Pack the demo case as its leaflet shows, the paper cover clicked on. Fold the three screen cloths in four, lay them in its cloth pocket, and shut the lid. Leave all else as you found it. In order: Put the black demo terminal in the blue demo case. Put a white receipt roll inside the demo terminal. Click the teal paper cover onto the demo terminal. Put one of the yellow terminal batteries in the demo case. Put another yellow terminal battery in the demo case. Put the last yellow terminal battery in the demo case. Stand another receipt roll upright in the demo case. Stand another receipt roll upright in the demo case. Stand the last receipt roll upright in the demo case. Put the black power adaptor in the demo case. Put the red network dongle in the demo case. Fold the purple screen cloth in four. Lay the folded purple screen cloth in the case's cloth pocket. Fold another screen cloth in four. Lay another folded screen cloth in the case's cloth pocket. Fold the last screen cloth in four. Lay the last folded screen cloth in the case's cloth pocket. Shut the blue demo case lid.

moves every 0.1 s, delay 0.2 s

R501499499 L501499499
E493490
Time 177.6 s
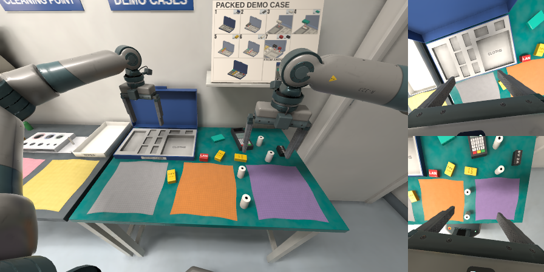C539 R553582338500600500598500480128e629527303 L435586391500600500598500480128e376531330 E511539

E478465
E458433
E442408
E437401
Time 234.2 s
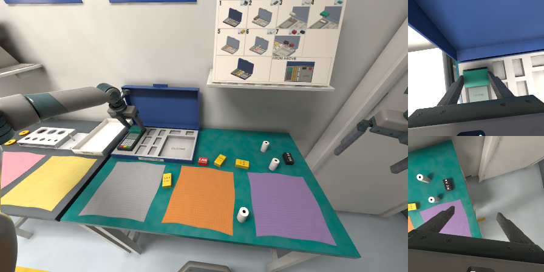C540 R629584326509599514586500448128e666542247 L402620417504595531599499490073e365543319 E506540

L500500498
L500502498
L500502498
hold
L500499499500500500512
hold
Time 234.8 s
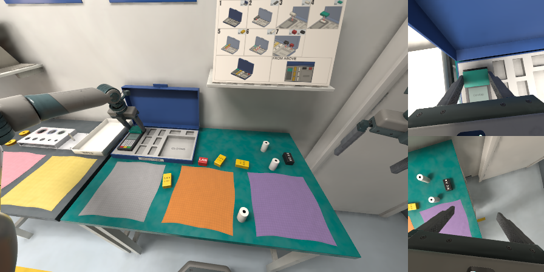C540 R629584326509599514586500448128e666542247 L402621417504595531599500490073e365544319 E506540

hold
hold
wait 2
L500493497
L499486495
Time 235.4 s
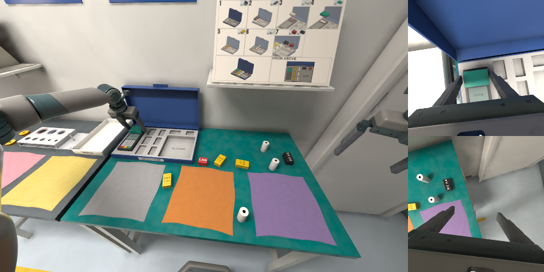C540 R629584326509599514586500448128e666542248 L402621417504595531599499490085e365544319 E506540

L499480493
L499480492
L501481491
L503483488499500500474
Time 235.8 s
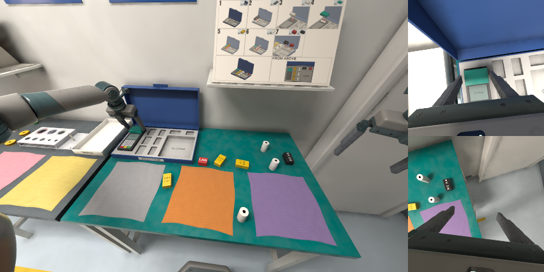C540 R629584326509599514586500448128e666542248 L402617415504595531599499490085e363542317 E506540

L512487479497498500500
L521492469495496500500
L528495462493495500500e501492500
L531496459493494500500e503491502
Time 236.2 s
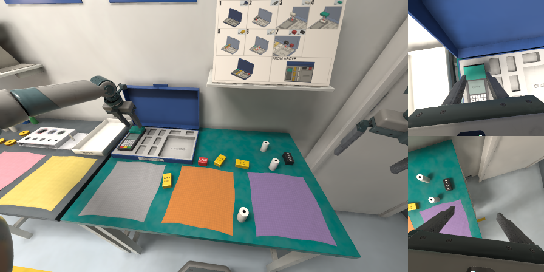C540 R629584326509599514586500448128e666542248 L404611410503595529600499491059e361540315 E506540

L532497458492494500500e503492502
L533497457492494500500e504493503
L533498457492494499500e506493505
L533498457492494499500
